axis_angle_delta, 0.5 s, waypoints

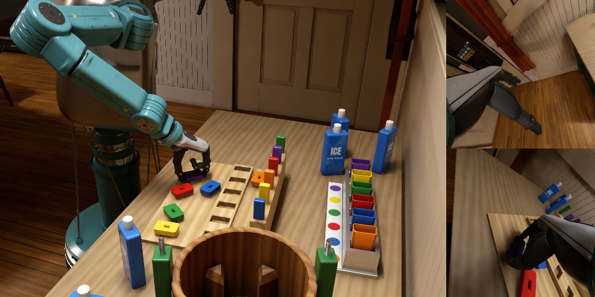R 229 -470 26, 0 0 -100, 97 22 0, 28, tips 15 16 124, 15 74 125, 6 44 72. L 398 173 304, 0 0 -100, -100 0 0, 96, tips 15 12 123, 21 -106 124, 4 -106 125. Base. Camera 123 -1430 628, 16 86 -48, 98 -18 0

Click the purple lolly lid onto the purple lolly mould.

right position: 4.0 -1.3 6.3; rotation: -0.02 -0.01 -1.00 3.7; gripper: 1.3; thumb: 0.2 2.5 -0.5; index: 0.3 -2.4 -0.6; middle: 0.0 0.0 -0.5
left position: 0.0 0.0 0.0
base: 0.0 0.0 0.0
